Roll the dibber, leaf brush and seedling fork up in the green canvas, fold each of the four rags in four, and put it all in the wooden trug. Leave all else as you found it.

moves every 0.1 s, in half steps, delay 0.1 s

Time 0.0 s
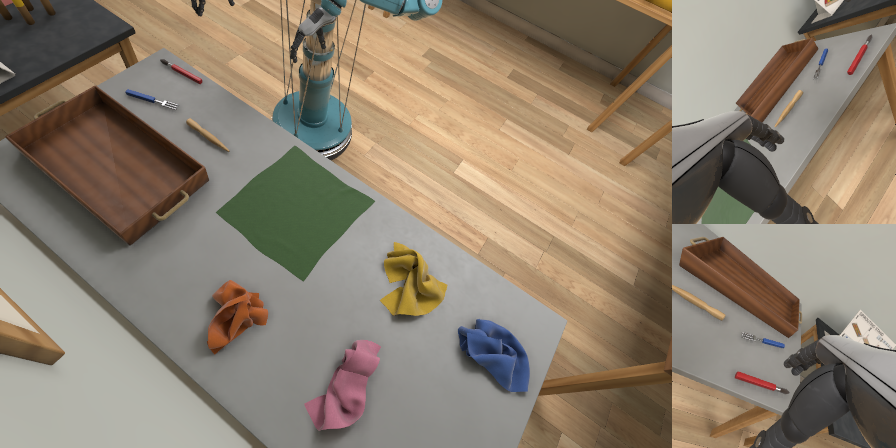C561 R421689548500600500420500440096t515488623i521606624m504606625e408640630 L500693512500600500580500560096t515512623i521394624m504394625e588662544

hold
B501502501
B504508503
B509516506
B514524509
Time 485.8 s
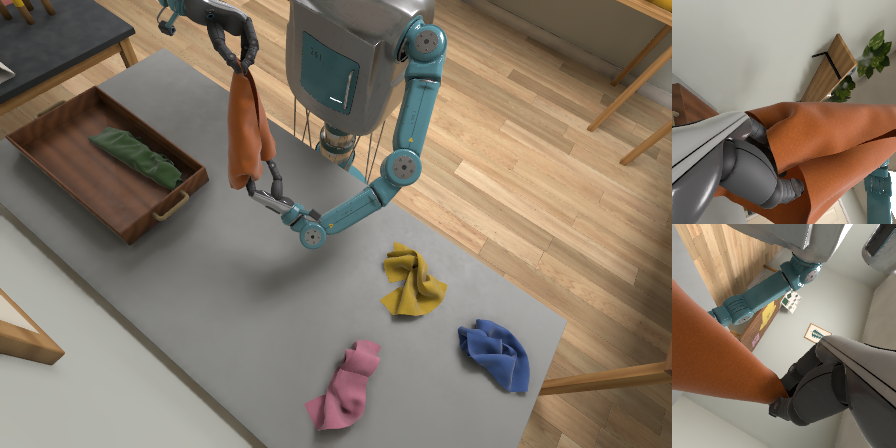C561 R471615390538534414591500540000t512538625i520545624m504547625e429594490 L476680387482450585598500521013t515467624i521438625m504440625e563681391

Lt500496500i500504500m500505500
Lt500495500i500504500m500505500
Lt500495500i500505500m500505500
Lt500495500i500505500m500505500
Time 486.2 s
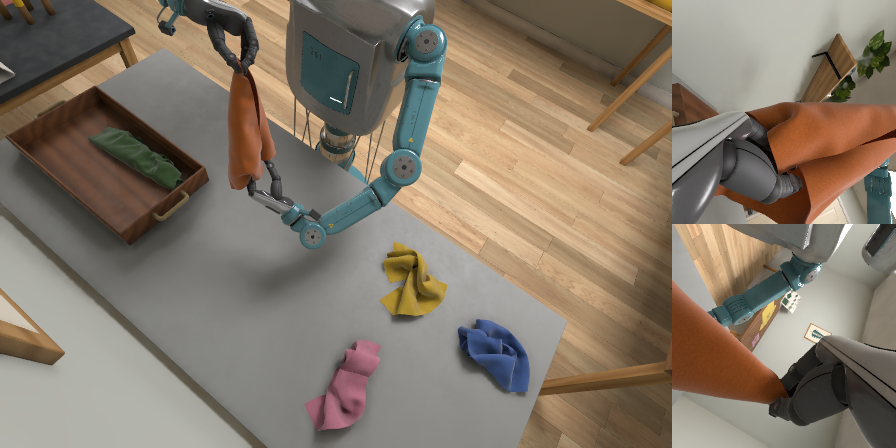C561 R471615390538534414591500540000t512538625i520545624m504547625e429594490 L476680387482450585598500521003t515463625i521443625m504446625e563681391

Lt500495500i500505500m500505500
Lt500495500i500505500m500505500
Lt500495500i500506500
Lt500494499i500507498
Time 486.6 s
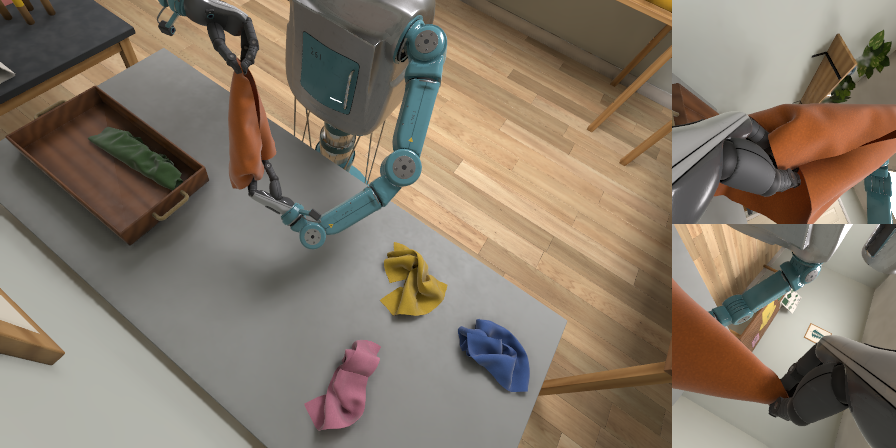C561 R471615390538534414591500540000t512538625i520545624m504547625e429594490 L476680387482450585598500521000t515459625i521447626m504451626e563681391

Lt500493497i500505498m500503498
Lt501486495i499509497m500505497
Lt501482494i498511496m501506497
hold
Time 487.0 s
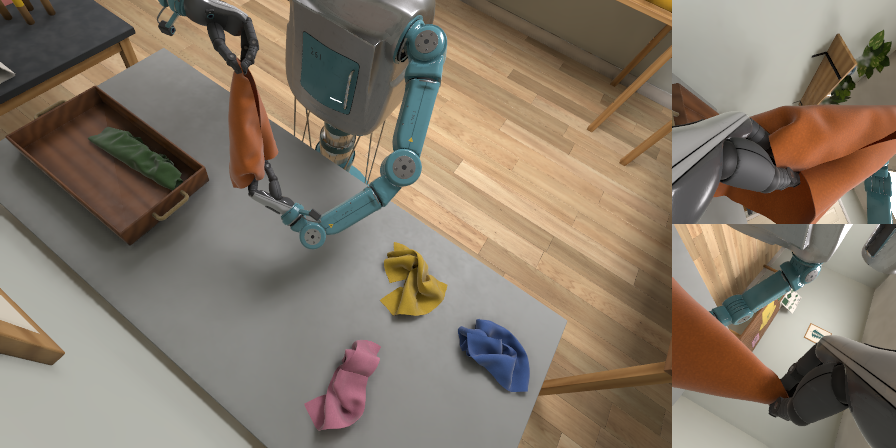C561 R471615390538534414591500540000t512538625i520545624m504547625e429594490 L476680387482450585598500521000t515457625i522449626m504453626e563681391

hold
hold
Li500513495
hold
hold
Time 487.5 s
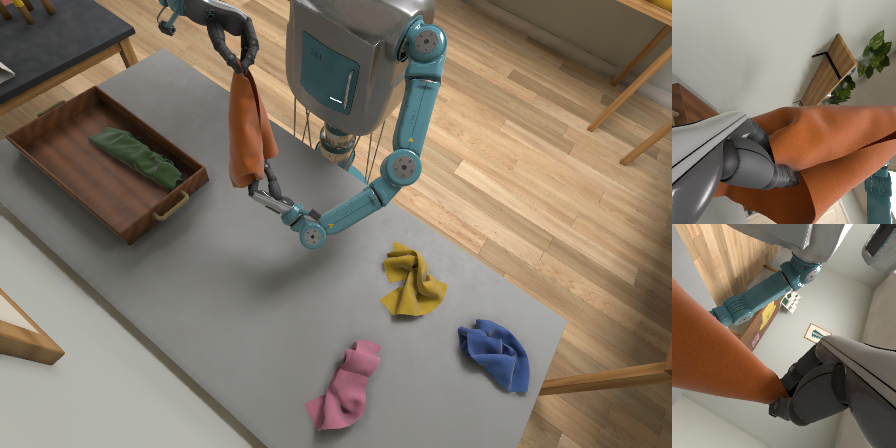C561 R471615390538534414591500540000t512538625i520545624m504547625e429594490 L476680387482450585598500521000t515457625i522449626m505453626e563681391

hold
Lt501483494
hold
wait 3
R497500502501506502500 L505498496496496498500
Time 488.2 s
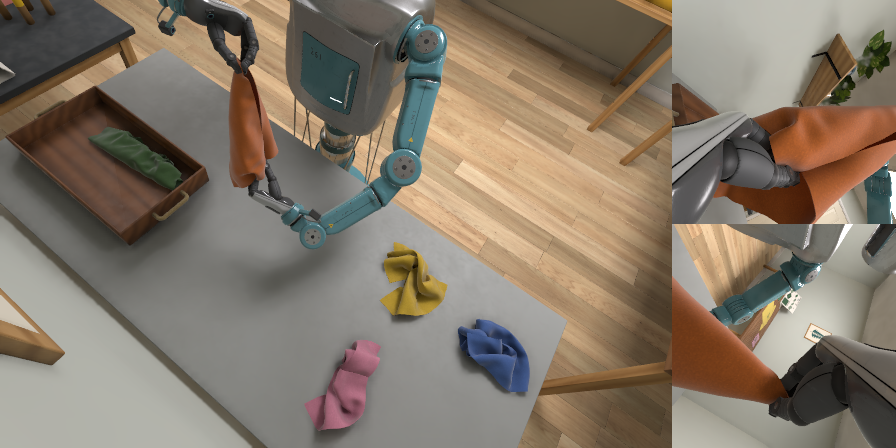C561 R471615390538534414591500540000t512538625i520545624m504547625e429594490 L476680387482450585598500521000t515457625i523449626m505453626e563681391

R495502504501512502500 L511496492493490498500
R495504506503514500500 L516494488492486496500
R495504506503514500500e490494523 L515494486491486494500
R494504505503516500500e490496523 L515494486489486496500
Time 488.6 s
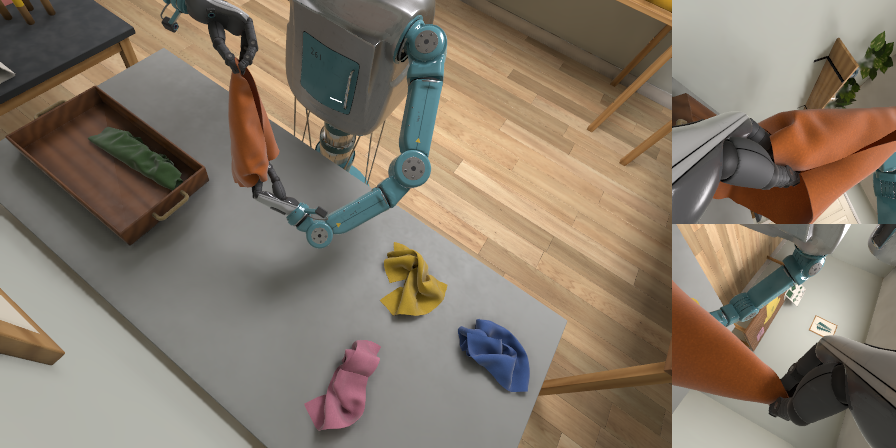C561 R470616391531536412594500533000t512538625i520545624m504547625e428593493 L478679386475455585596499528000t515457625i523449626m505453626e568680390

R494504505503518500500e491494524 L513492488489484496500
R495506506503520500500 L515494486489482496500
R493504508503520500500 L516492485488482494500
R492506506504520502500 L518494487488482494500
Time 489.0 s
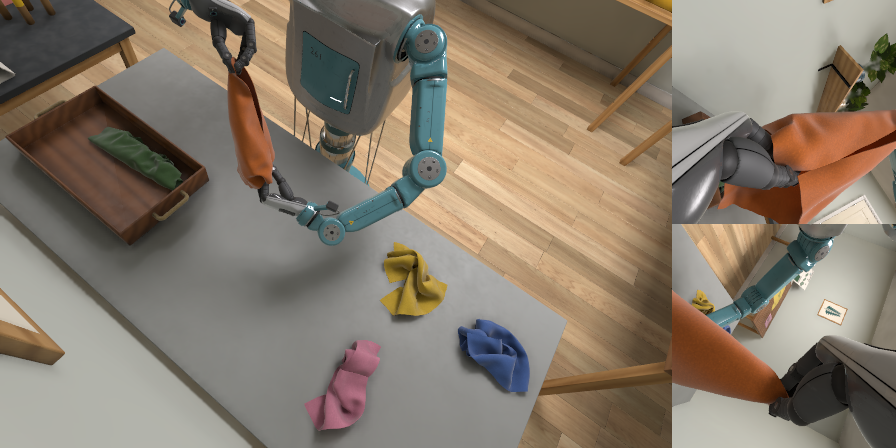C561 R468616392519537409598499520000t512538625i520545624m504547625e426591498 L480678383463463585592498539000t515457625i523449626m505453626e577678388

R492506506504520502500 L516492488488482494500
R494506505504522502500 L516492488486480495500
R492506506504524499500e501490522 L516490488485480494500
R494508505504524499500 L516490488485480494500
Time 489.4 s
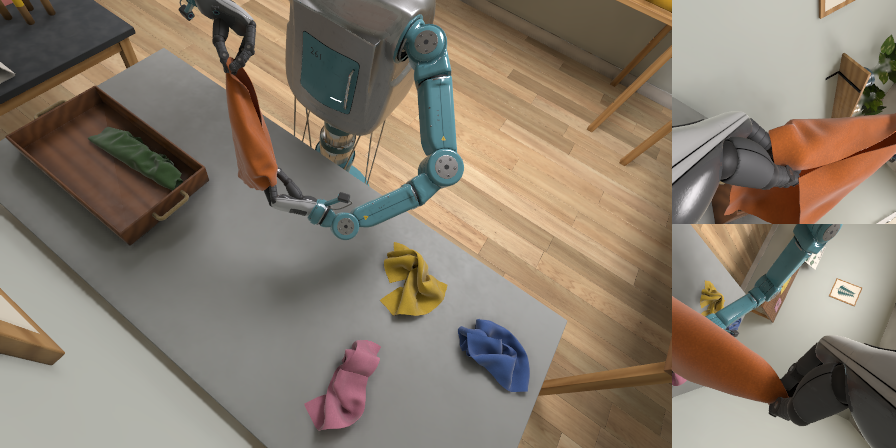C561 R466618393504540408600500505000t512538625i520545624m504547626e428588503 L483677380450472582586499552000t515456625i523449626m505453626e587675388

R494508505504524499500 L516490488487480492500
R494508505504522495500 L516492488487480492500
R495508506503522490500 L514492489490482493500
R492510506501522484500 L513492490491486492500
